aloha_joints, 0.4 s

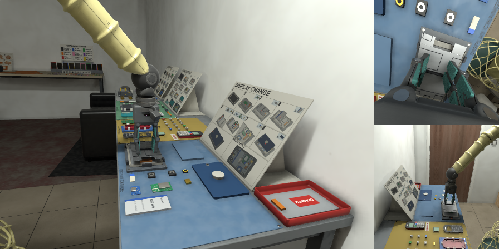R joints 154 -11 21 108 1 -44 109, 653 30 54, 1 0 -100, -100 -7 -1, 43. Torso joints 438. Base. Camera 613 -692 354, 23 93 -29, 97 -23 5
[2.695, -0.192, 0.360, 1.891, 0.011, -0.760, 1.895, 0.38, 0.438, 0.000, 0.000, 0.000]

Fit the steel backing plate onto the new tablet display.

[2.679, -0.196, 0.395, 1.892, -0.010, -0.742, 1.942, 0.30, 0.437, 0.000, 0.000, 0.000]
